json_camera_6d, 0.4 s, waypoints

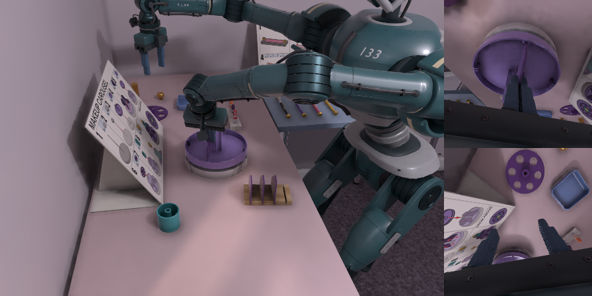R -226 -271 1230, 1 82 58, 50 -50 70, 66. L -32 -30 1068, 11 54 84, -96 -14 22, 2. Base. Camera 1441, 0 -83 -56
{"right": {"position": [-0.226, -0.271, 1.230], "rotation": [-0.866, -0.284, 0.413, 0.501, -0.503, 0.704], "gripper": 0.066}, "left": {"position": [-0.032, -0.030, 1.068], "rotation": [-0.238, 0.832, -0.501, -0.965, -0.142, 0.222], "gripper": 0.002}, "base": [0.000, 0.000, 0.000]}

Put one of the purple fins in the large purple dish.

{"right": {"position": [-0.225, -0.271, 1.230], "rotation": [-0.866, -0.284, 0.413, 0.501, -0.503, 0.705], "gripper": 0.066}, "left": {"position": [-0.032, -0.010, 1.081], "rotation": [-0.238, 0.831, -0.502, -0.965, -0.143, 0.221], "gripper": 0.000}, "base": [0.000, 0.000, 0.000]}
